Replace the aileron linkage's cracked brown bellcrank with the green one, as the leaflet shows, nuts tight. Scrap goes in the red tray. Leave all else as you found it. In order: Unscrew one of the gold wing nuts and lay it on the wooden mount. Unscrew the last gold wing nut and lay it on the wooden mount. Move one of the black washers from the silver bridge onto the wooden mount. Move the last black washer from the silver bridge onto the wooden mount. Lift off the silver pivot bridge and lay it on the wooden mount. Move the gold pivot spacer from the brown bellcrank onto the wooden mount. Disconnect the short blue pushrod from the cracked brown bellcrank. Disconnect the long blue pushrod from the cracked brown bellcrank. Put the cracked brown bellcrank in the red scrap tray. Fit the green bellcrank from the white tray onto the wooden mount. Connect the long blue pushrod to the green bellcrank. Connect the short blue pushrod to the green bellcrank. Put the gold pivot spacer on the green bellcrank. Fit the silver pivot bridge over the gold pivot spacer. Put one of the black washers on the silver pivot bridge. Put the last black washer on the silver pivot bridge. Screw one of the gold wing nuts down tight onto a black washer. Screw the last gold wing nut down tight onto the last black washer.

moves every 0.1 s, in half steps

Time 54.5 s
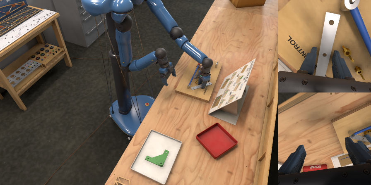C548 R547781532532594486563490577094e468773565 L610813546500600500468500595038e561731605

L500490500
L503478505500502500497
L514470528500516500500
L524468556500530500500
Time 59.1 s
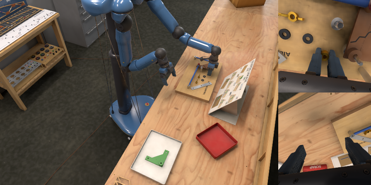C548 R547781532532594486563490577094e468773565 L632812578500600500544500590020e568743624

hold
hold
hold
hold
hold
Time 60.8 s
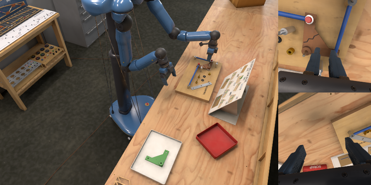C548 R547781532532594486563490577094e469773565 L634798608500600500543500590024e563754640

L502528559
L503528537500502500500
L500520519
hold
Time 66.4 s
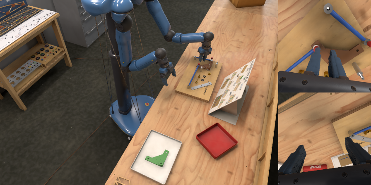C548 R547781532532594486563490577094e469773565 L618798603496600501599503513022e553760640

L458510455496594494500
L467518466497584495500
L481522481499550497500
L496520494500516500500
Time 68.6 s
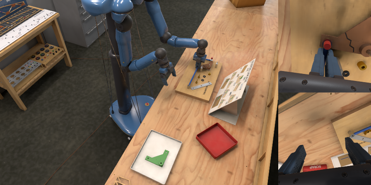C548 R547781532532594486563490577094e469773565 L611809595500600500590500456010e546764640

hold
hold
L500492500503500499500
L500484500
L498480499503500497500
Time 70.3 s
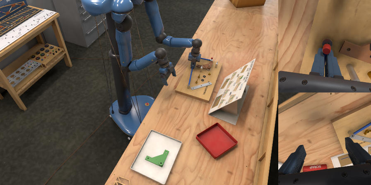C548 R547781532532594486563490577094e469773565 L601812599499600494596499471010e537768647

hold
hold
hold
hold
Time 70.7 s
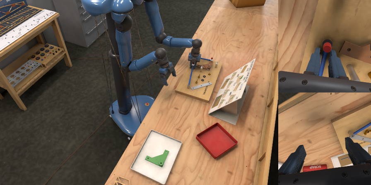C548 R547781532532594486563490577094e468773565 L601812599499600494596499471023e537768647

hold
hold
hold
L500484500
L500466500
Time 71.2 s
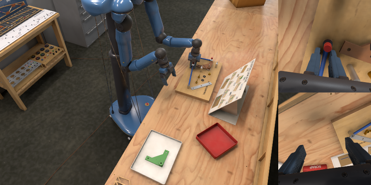C548 R547781532532594486563490577094e469773565 L601812599499600494596500471023e537768647

L501460498
L503462499499494502521
L518464497501460503500
L535466495503424503500
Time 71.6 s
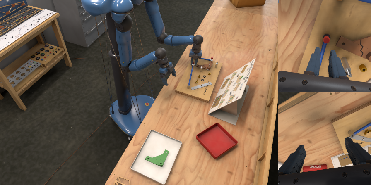C548 R547781532532594486563490577094e469773565 L603802598499600494599500484023e540767645

L547466490504408506500
L552466490504404506500
L556470489503404503500
L558476490503404503500
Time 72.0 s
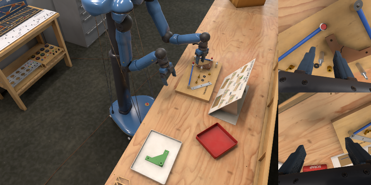C548 R547781532532594486563490577094e468773565 L614795596499600496584503554044e551761639

L560486490504406501500
L560498490504406501500
L554512490502406501500
L547520490503406499500
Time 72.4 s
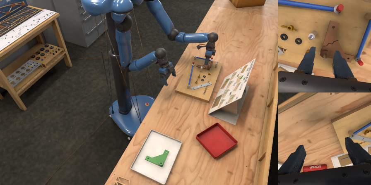C548 R547781532532594486563490577094e468773565 L627795594499600498527502596044e561753635

L535522495503406499500
L522520497503414499500
L509512497501448498500
L503502499
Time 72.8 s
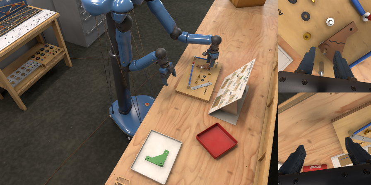C548 R547781532532594486563490577094e468773565 L633799592500600500469500595044e565750633

L499498502500498500500
hold
hold
L500522500
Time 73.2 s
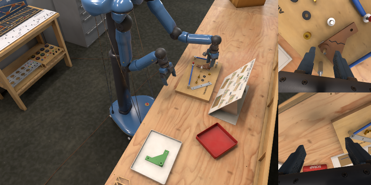C548 R547781532532594486563490577094e468773565 L633799593500600500468500595044e565750633

L498540499
L498538499
L500524500
L500514500
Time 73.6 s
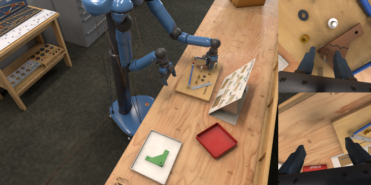C548 R547781532532594486563490577094e469773565 L633807593500600500468500595044e564750633

L500506500
L499502502
hold
L500500500500500500460
L500498500500500500460
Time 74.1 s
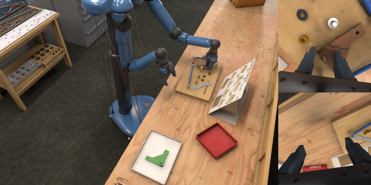C548 R547781532532594486563490577094e469773565 L633808593500600500468500595044e564750633

L500498500500500500460
hold
hold
L500500500500500500470
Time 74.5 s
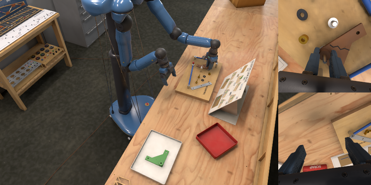C548 R547781532532594486563490577094e469773565 L633808593500600500468500595025e564750633

hold
hold
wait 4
L498472499
L498446499
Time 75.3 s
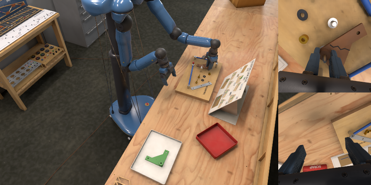C548 R547781532532594486563490577094e468774565 L633807593500600500468500595025e564750633

L500436500
L500442500500508500500
L500462500500544500500
L500484500500582500500
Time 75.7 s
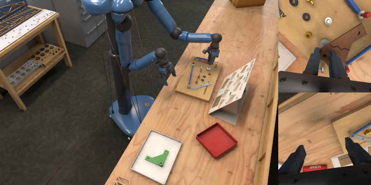C548 R547781532532594486563490577094e469773565 L633794593500600500475500597025e565749633

L500494500500600500500
L500496500502604501500
L500496500502602501500
L498496499500602500500
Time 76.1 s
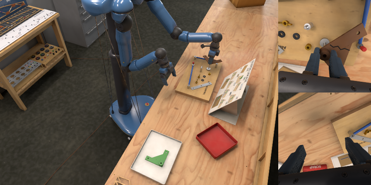C548 R547781532532594486563490577094e469773565 L633793593500600500557500582025e565749632

L497496501500602500500
L499496502500602500500
L500496500500602500500
L500496500500596500500
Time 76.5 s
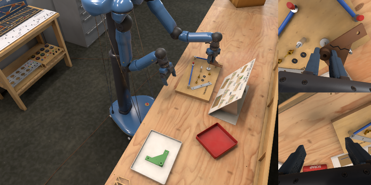C548 R547781532532594486563490577094e469773565 L633793593500600500599500517025e566749632

L500498500501560498500
L500498500501520498500
hold
hold
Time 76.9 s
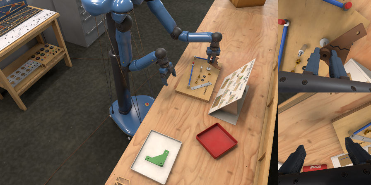C548 R547781532532594486563490577094e469773565 L633792593500600500600500490025e565749632

L500498500500500500500
B500500499
B500497492
B501493479
B502489465
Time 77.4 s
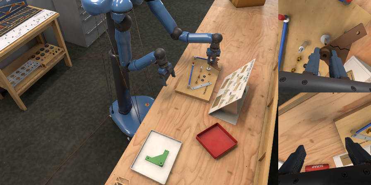C548 R545781530532594485565490575094e466773564 L633792589500600500599500489025e565749628

L496498492 B502485452
B502480442
B503478435
B503477430
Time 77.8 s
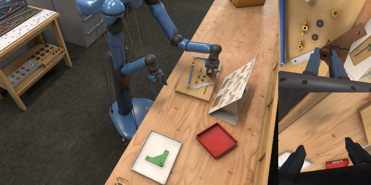C548 R524781509529594480578490562094e454773558 L621793551500600500596500471025e563749604

B502478430
B502479433
R498498506500500500500 B502481439
B502483448
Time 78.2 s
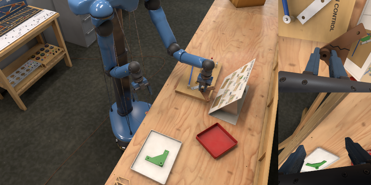C548 R496781492524594474589489545094e438773554 L600792513500600500587500451025e554749577

R501498503 B501487460
B501492474
B501496488
B502498491
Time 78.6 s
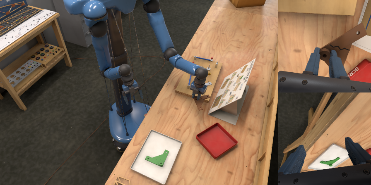C548 R483781486522594473592489537094e431773553 L588792498501600500583500444025e548749566

B504496482
B507492467
B509487454
B511484444
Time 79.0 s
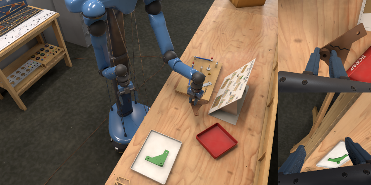C548 R473781482518594470596490528094e426773552 L578792484500600499577500436025e544749554

B513482436
B513481431
B513481429
B513482431
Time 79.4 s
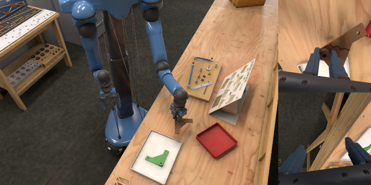C548 R447781472513594468599489510094e413773551 L551793455500600500564500423025e528749528

B512483437
B510485445
B508489456
B506492469
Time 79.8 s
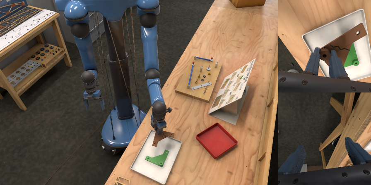C548 R418781469507594466599489490094e402773553 L517792431501600500548500412025e512749510

B504496483
B502498491
B504499487
B508497474
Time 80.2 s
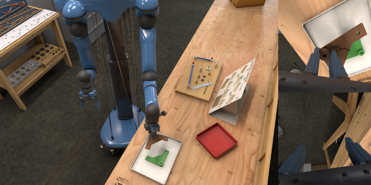C548 R412781470505594465598490486094e400773553 L509792427500600500544500410025e508749506

B512495459
B516492447
B519491439
B520490433
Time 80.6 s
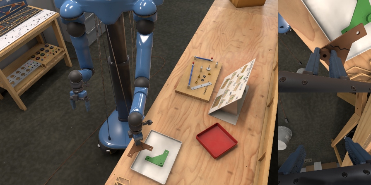C548 R393781469499594465595490470094e394773555 L482792413500600500529500404025e493749491

B520490430
B519490430
B518491434
B517492440
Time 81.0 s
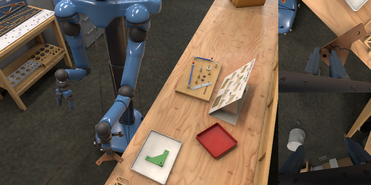C548 R368781475492594466586490451094e387773558 L442792401500600500508500400025e470749474

B515493449
B511495461
B507497475
B503499489
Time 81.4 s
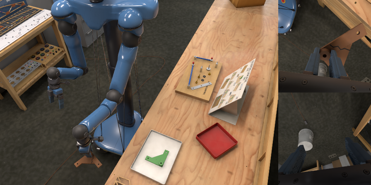C548 R353781480488594467580489441094e383773561 L419793398501600500496500400025e455749467

hold
hold
hold
hold
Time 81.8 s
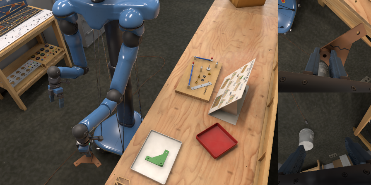C548 R354781482487594467580490440094e383773561 L419792398500600500495500400025e455749467

hold
hold
hold
hold
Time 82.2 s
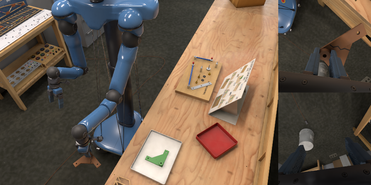C548 R353781481488594467580489440094e383773561 L418793398500600500495500400025e455749467

hold
L534500507500494500500
L565504513500488500500
L587508518500484500500
